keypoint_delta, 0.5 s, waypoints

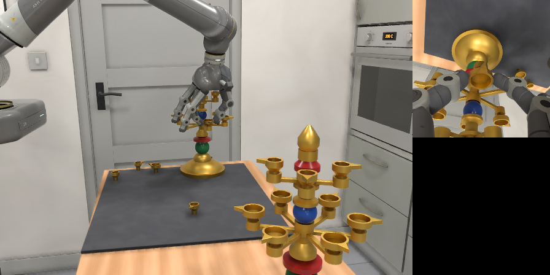R 3 235 1147, -11 97 24, -91 0 -42, 30, tips 0 -28 176, 30 94 176, 0 25 178, -30 95 176. Base. Camera 438, 0 25 97, 100 2 0

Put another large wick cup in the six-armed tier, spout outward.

R500499500511500505489501495t500495500i500519490m500506500r500517491
